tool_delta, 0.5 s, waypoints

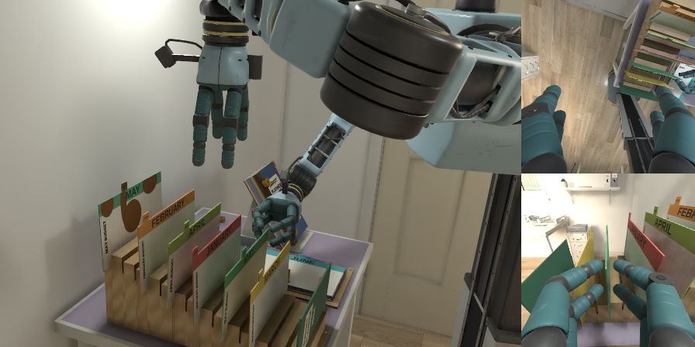R 43 484 992, -35 20 -92, -93 0 36, 12, tips 19 -14 131, 19 14 131, -19 14 131, -19 -14 131. L -41 202 686, 0 100 0, 11 0 99, 112, tips 19 66 131, 19 -66 131, -19 -66 131, -19 66 131. Base. Camera 663, 2 33 94, 100 -6 0

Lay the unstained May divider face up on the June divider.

R489500509500500500501i500501501m500501499r500500500 B500500500
